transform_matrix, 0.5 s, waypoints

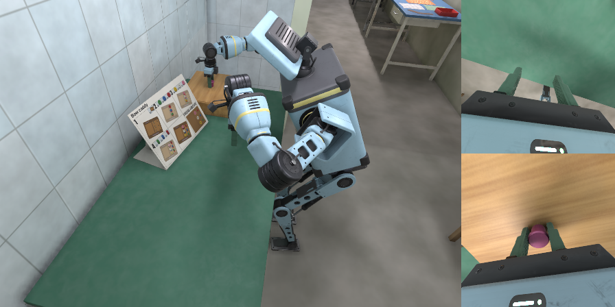R 576 -422 102, -1 0 -100, -15 -99 0, 35. L 382 285 283, 0 1 -100, 1 -100 -1, 65. Base. Camera 352 1052 912, 4 -73 -68, -100 -9 3
right matrix: 0.989 -0.146 -0.013 0.576 -0.146 -0.989 0.002 -0.422 -0.013 0.000 -1.000 0.102; gripper: 0.035
left matrix: 1.000 0.011 0.004 0.382 0.011 -1.000 0.007 0.285 0.004 -0.007 -1.000 0.283; gripper: 0.065
base: 0.000 0.000 0.000

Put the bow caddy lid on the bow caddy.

right matrix: 0.989 -0.145 -0.012 0.576 -0.145 -0.989 0.002 -0.422 -0.012 0.000 -1.000 0.109; gripper: 0.025
left matrix: 1.000 0.011 0.004 0.382 0.011 -1.000 0.007 0.286 0.004 -0.007 -1.000 0.283
